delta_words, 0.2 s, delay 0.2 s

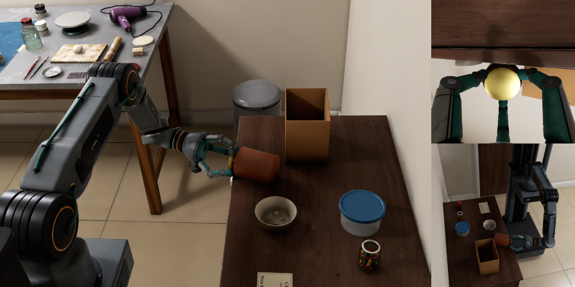R -19 882 1058, 89 13 -44, 44 -49 75, 54, tips 0 -37 146, 31 17 146, -28 16 146. Camera 921, -5 61 79, 100 8 0

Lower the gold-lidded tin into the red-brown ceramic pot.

R right 1 down 1 near 1 tipright 1 close 15t500527490i468480483m526482486
